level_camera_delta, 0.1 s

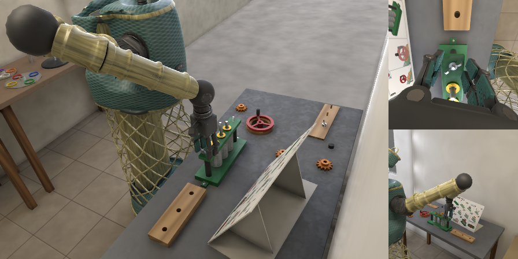R -26 708 842, 0 100 0, -68 0 73, 48. Base. Camera 862, -6 59 81, 100 10 0

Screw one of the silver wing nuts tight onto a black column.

R500500500500447500499 B500500500
